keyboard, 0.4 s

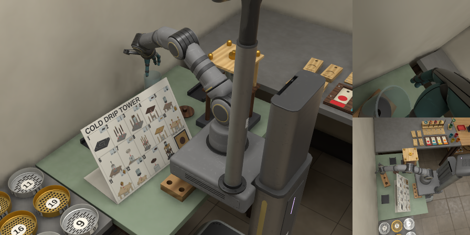R -113 1073 1652, 1 100 0, 40 0 92, 81, tips 13 -10 103, 20 89 104, 5 90 105. Base. Camera 1237, 0 63 77, 100 1 0

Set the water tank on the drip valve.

> f7 e1
